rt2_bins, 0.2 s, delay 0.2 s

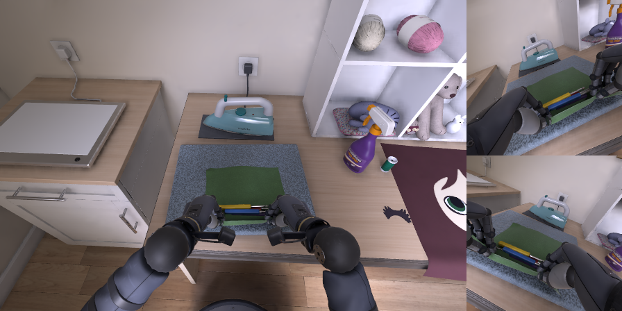R 376 -100 808, 12 33 -94, 99 -1 13, 0, tips 15 43 125, 22 53 126, 4 49 127, -13 47 122, -28 49 109. L 375 36 807, 11 -33 -94, -99 0 -12, 0, tips 15 -42 125, 21 -50 125, 3 -49 126, -13 -47 122, -27 -49 109. Base. Head 0 50. Camera 128 0 1369, 64 0 -77, 0 -100 0

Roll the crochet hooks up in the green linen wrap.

0 136 128 132 128 152 128 255 128 131 126 127 126 127 128 128 128 128 128 128 128 128 128 136 127 132 128 153 128 255 128 129 128 128 128 128 128 128 128 128 128 128 128 128 128 128 128 128 128 128
